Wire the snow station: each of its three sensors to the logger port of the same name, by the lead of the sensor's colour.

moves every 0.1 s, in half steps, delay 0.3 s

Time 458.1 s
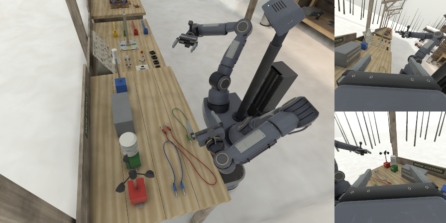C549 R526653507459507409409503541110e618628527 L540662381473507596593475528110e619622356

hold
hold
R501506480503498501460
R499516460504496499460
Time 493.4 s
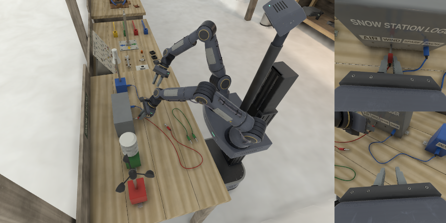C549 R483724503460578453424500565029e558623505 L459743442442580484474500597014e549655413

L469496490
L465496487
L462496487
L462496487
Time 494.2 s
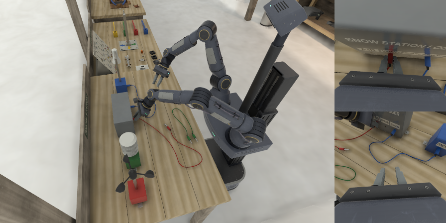C549 R483723503460578453424500565029e557623505 L452743440444581484474501596014e545663411

L503496501
L503496501
hold
hold
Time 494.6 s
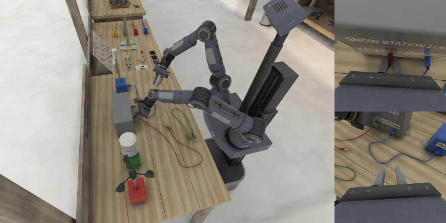C549 R483724503460578453424500565029e557623505 L452743440443580484474500597014e545662411

L503496501499500503515
hold
hold
hold
hold
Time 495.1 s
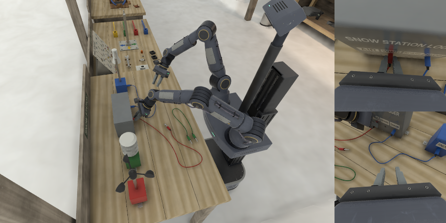C549 R483724503460578453424500565029e558623505 L452743440442580484474500596014e545661411

hold
L503498498
L521496503
L540494509500502500500
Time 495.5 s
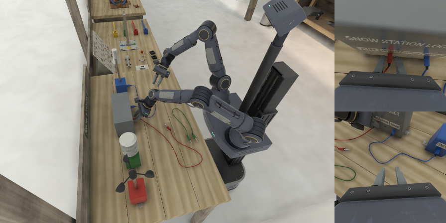C549 R483724503460578453424500565029e558623505 L452743441442580484474500597029e546661412

L553490515500512500500
L559488516500524500500e530448492
L563482511500532500500
L565480504500536500500
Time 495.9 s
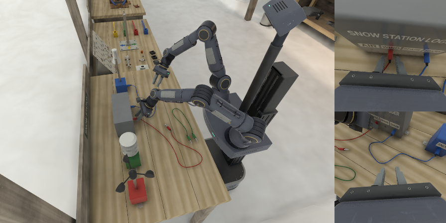C549 R483724503460578453424500565029e558623505 L456743442441579484474500597029e547658412

L563474494500538500500
L562472485500540500500
L559474477502540499500
L561480476502540499500
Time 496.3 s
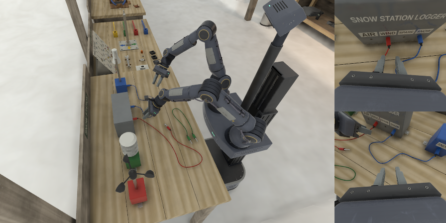C549 R483724503460578453424500565029e558623505 L468739444439579496495500600029e554646408

L560486474500538500500
L563490475500538500500
L563496472500538500500
L565502471500540500500
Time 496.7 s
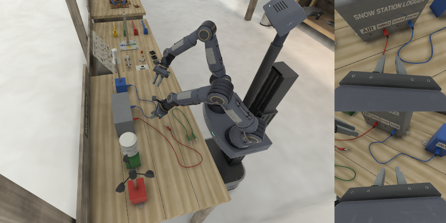C549 R483724503460578453424500565029e558623505 L481734440441579514523500597029e561636395

L566510473499540498500
L563516475499538498500
L555524478500536500500
L547528480502532499500
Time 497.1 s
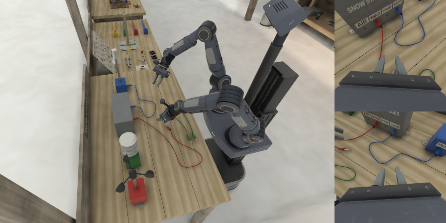C549 R483724503460578453424500565029e557623505 L494733435447579530550500587029e567632379

L537526487502520499500
L528522488500510500500
L517514496
L508506497
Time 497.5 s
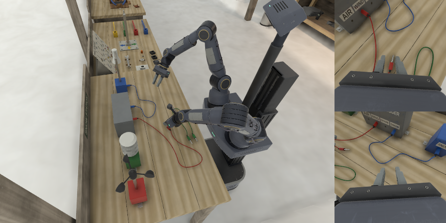C549 R483723503460578453424500565029e557623505 L505738430457579542570500571029e567638361

hold
hold
hold
L502512499500504500500
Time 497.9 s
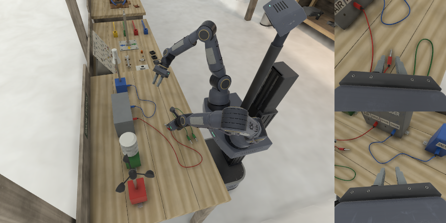C549 R483723503460578453424500565029e558623505 L508741429458579544573500568029e567639360

L502526499500510500500
L503536498502512499500
L503538498502510499500
L503532501
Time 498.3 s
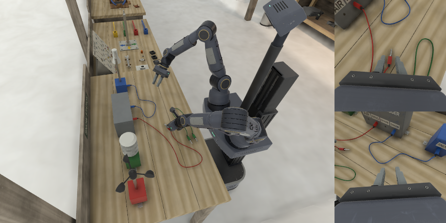C549 R483723503460578453424500565029e557623505 L508742428459580545574500567029e567640359

L503524501
L503512501
hold
hold
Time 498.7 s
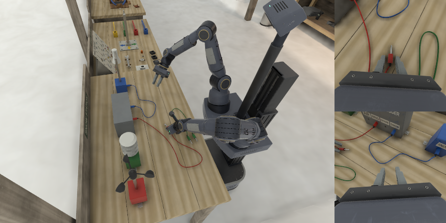C549 R483723502460578453424500565029e557623505 L508750428463579548578499562029e562646356

L502500499498500501471
hold
hold
hold
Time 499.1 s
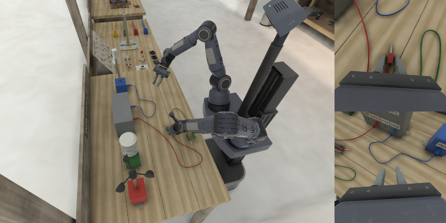C549 R483723503460578453424500565029e557623505 L508751428463579548578499562028e561645359

hold
hold
L502496499
L501482494
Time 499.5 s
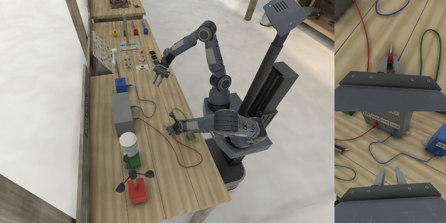C549 R483723503460578453424500565029e557623505 L509751428462580547578500562014e561644361

L502462484501498502500
L502444463503488501500
L502434446502478499500
L503438426500470500500
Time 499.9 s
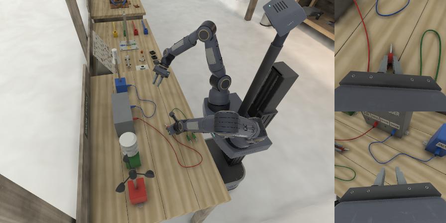C549 R483724503460578453424500565029e557623505 L508750428462580547578500562014e562645358

L502448407500464500500
L503466394500460500500
L503480390500460500500
L502492388500462500500
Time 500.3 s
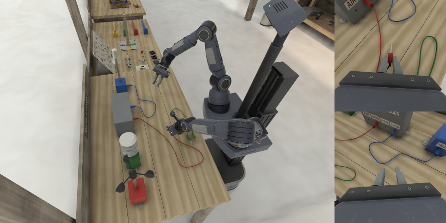C549 R483723502460578453424500565029e557623505 L508738417456579542569500573014e574640348

L502498385500462500500
L503502387498462501500
L503500387498460501500
L505498388500462500500
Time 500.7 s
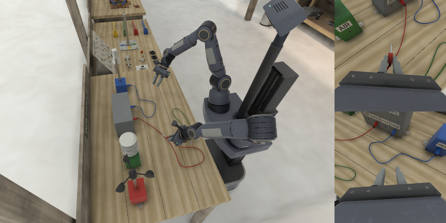C549 R483723503460578453424500565029e557623505 L508733394446579528546499589014e588633347

L503500382500460500500
L503504382500460500500
L497504389498462501500
L486510389498462501500
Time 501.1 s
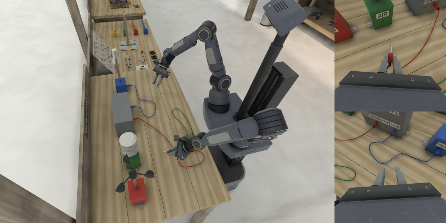C549 R483724503460578453424500565029e557623505 L509733371440579512520499598014e594629349

L472518398499462498500
L457528415499468498500
L450530437498476501500
L454526461
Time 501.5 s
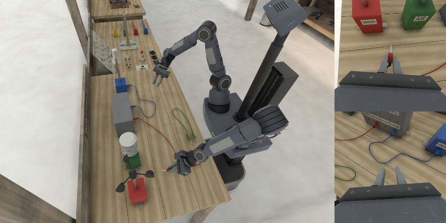C549 R483723502460578453424500565029e557623505 L507735347439579495491499600014e592628352

L465516480498496501500
L482510491
hold
hold
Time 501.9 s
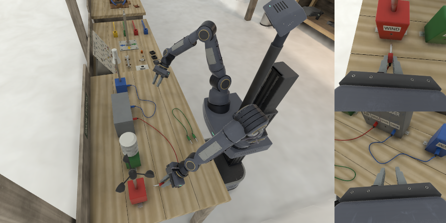C549 R483724502460578453424500565029e557623505 L498741333441579485474500597014e579633355

hold
hold
hold
hold
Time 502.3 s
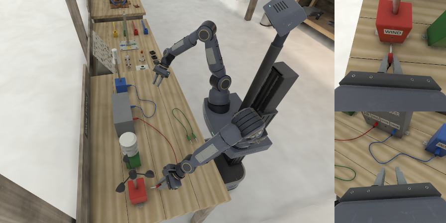C549 R483723502460578453424500565029e558623505 L495743332441579484474500596014e577635354

hold
L501500502
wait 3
L493500500
L483498497501500497500
L479498495
L482496491
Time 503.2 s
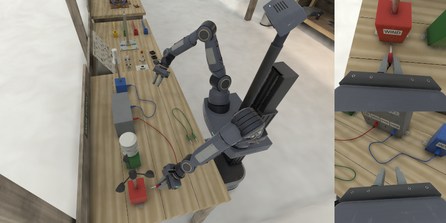C549 R483723502460578453424500565029e557623505 L495743332441579484474500597014e577635354

L481498496
L483498497
L481498496
L478498493
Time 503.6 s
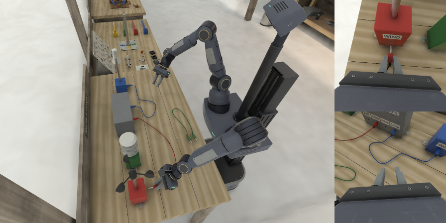C549 R483723502460578453424500565029e557623505 L491743331442580484474500596014e579639346

L471498493
L468498492
L467498491
L466498492
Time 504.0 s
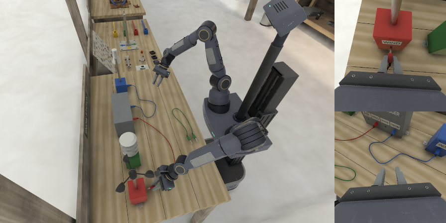C549 R483723502460578453424500565029e558623505 L487743330443580484473500596014e578642343

L470498491
hold
hold
L494496499
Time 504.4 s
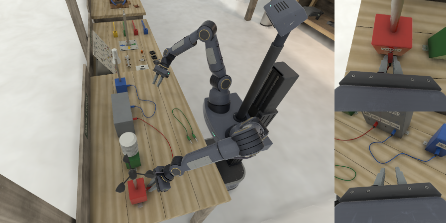C549 R483723502460578453424500565029e557623505 L482743329443581484474500596014e576646340

L503498501
L506498501
hold
hold
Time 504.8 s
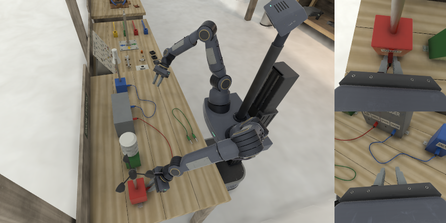C549 R483723502460578453424500565029e557623505 L482743329444581485474500596014e576646340

R513500484500494500500 L504498502501500502515
R524502464500488500500 L507496503
R537504441500480500500 L522494507
R548506424500474500500 L544492511498502501500
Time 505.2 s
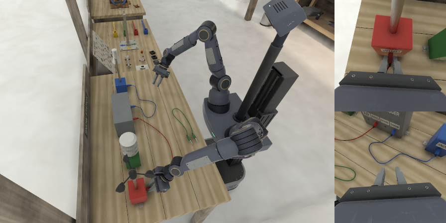C549 R483723502460578453424500565029e557623505 L482743329443580484474500596014e576645341

R557508413500468500500 L572484521498506501500
R561508408500466500500 L584478528501512502500
R562510403500464500500e508494483 L590470533501518502500
R562510403500464500500 L592458540501520502500
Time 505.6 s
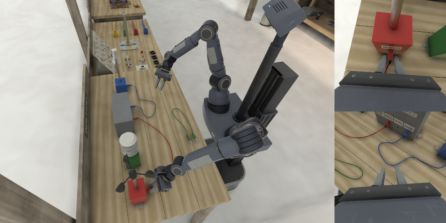C549 R490725491467579448416500554029e561622504 L486743330442580484474500597028e578642342

R562510405500466500500 L586448548498522501500
R562510405500466500500 L583446555498522501500
R560512407502466499500 L572452557500520500500
R560512407502466499500 L563460554500518500500
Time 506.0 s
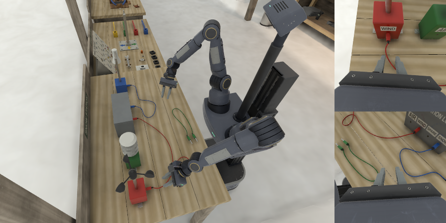C549 R502727471480579442405500531029e563620502 L504736336439579491485499599029e593633344

R561514408500466500500 L545470545501516502500
R561514408500464500500 L531478532501512502500
R560516409500466500500 L516488516
R560518409500466500500
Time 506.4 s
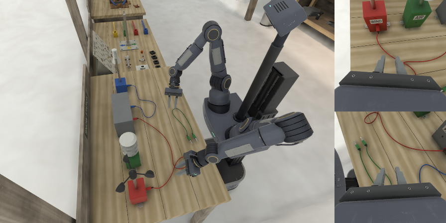C549 R514730451495580440400500507029e562620497 L519726347438579499499500600029e613628345

R561522408499466498500
R559524412499466498500e478516431
R553524421500470500500e480518431
R546524433500476500500
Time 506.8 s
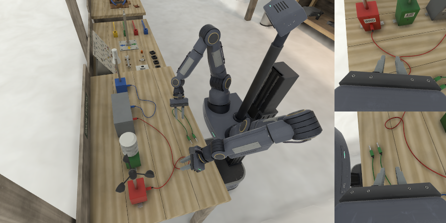C549 R527733432511580441402500482029e558621488 L523724351438578502504500600029e619627346

R536522449498486501500
R523518466
R512508485
R504502495
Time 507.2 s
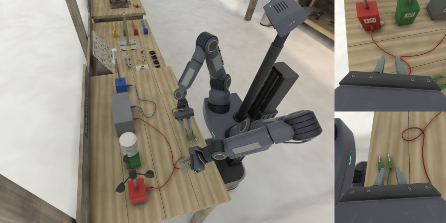C549 R538739415524580445408501461029e554625474 L523724351438578503504500600029e619627346

hold
R501498502
hold
hold
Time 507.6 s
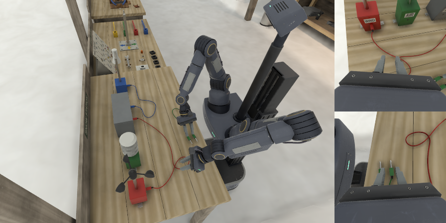C549 R541741410525580445409500459029e552626471 L523724351438578503504500600029e619627346

hold
hold
hold
R499500503 L501496502
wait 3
R501512502500498500500
R501524502
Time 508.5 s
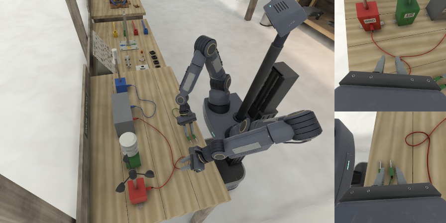C549 R540741410525580445409500459029e552626471 L523723351438578503504500600029e619627346

R499534503500498500500
R499536503500498500500
R498532501
R498524501
R501512502
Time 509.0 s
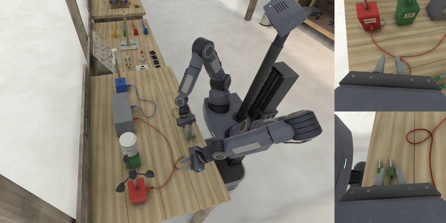C549 R540746410525580445409500458029e548629469 L523723351438578503504500600029e619627346

hold
hold
R501500502500500500471
hold
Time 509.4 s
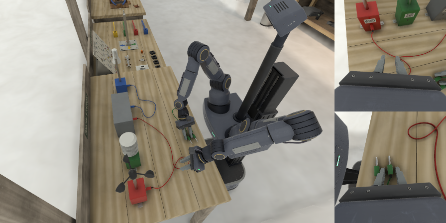C549 R540751410526580445409500458029e543633467 L523723351438578503504500600029e619627346

hold
hold
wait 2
R503496501
R499484498500502500500
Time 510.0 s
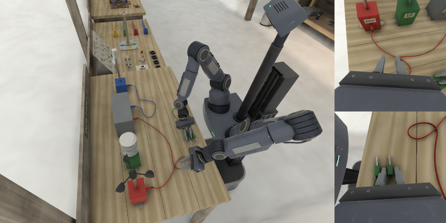C549 R540751410526580445409500458016e543633468 L523723351438578503504500600029e619627346

R495470496500506500500
R491464494500516500500
R490466492500528500500
R484468491500536500500
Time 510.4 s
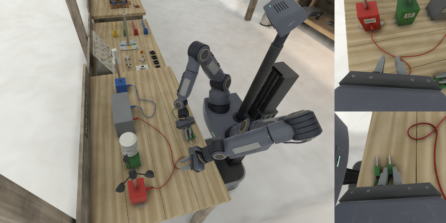C549 R540750409525580445409500458014e544632468 L523723351438578503504500600029e619627346

R483470490500538500500
R479470487500540500500
R478472486500538500500
R474474483501540502500
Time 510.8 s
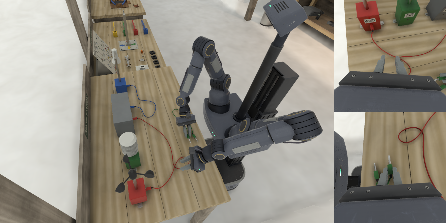C549 R537743408516580442403500474014e550627471 L523723351438578503504500600029e619627346

R473478482501540502500e524490496
R471482481498540501500e517494493
R469484482498538501500e510498493
R469488482500538500500
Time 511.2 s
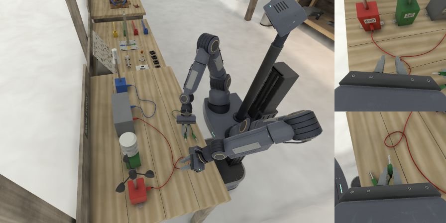C549 R532738405499580440400501503014e556624473 L523723351438578503504500600029e619627346

R468490481500540500500
R471494481500540500500e542498445
R469494480499540503500e557498430
R469496480499540503500e555504432
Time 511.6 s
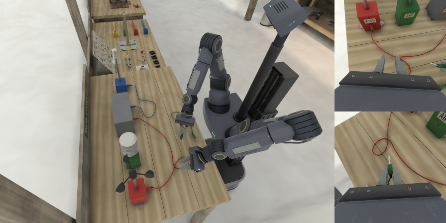C549 R526735400482580443405500531014e559623472 L523723351438578503504500600029e619627346

R468496481498540501500e547510437
R467498483500540500500
R469498482500540500500
R470498484500540500500
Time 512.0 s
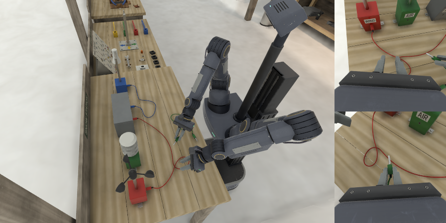C549 R519734396466580450417500556014e568623460 L523723351438578503504500600029e619627346

R470498484498540501500e519520456
R468500485498540501500e509520460
R470500484500540500500e506522462
R471500486500540500500e505526461
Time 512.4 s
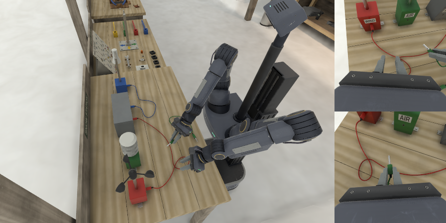C549 R512734392454580462437500577014e574626449 L523723351438578503504500600029e619627346

R468502485501536502500
R450510476501526502500
R432518464500514500500
R422528463
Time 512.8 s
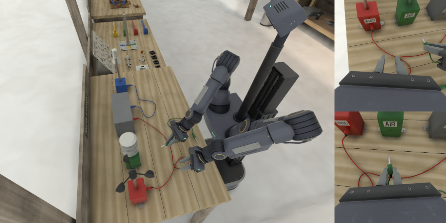C549 R506734388445580477462501592014e576631441 L523723351438578503504500600029e619627346

R426530468e427548484
R443526480e440540490 L502498503
R461518488
R481510496
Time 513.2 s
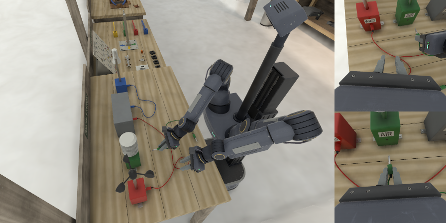C549 R493738382442580485474500597014e566639434 L523723351438578503504500600029e619627346

hold
hold
R501498502
hold
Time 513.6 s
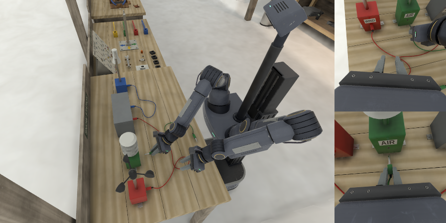C549 R483743378442580484474500597014e557645433 L523723351438578503504500600029e619627347

hold
hold
R493498500
R482498498500502500500
R476498497
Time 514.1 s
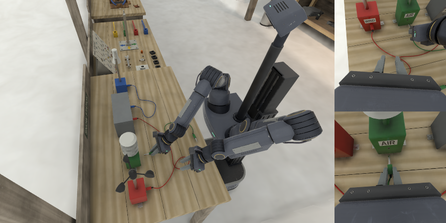C549 R483743378442580484474500596014e557645433 L523723351438578503504500600029e619627346

R478498496
R481498496
R483498497
R481498496
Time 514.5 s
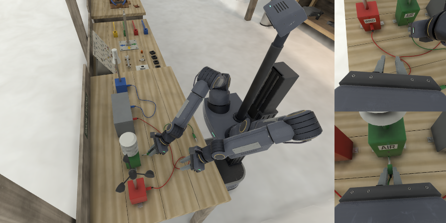C549 R479743377442580485475500597014e554647433 L523723351438578503504500600029e619627346

R477498494
R474498493
R469496494
R464496493
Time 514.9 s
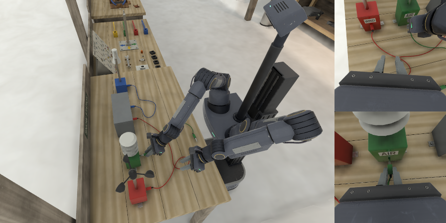C549 R475743376442580485475500597014e551649433 L523723351438578503504500600029e619627346

R463496491
R467498493
hold
hold
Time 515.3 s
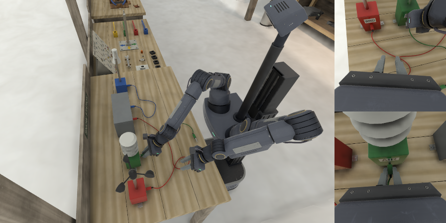C549 R471743375443581486475499597014e546653434 L523723351438578503504500600029e619627346

R493498500
R502498503
R504498502
hold
R504496502
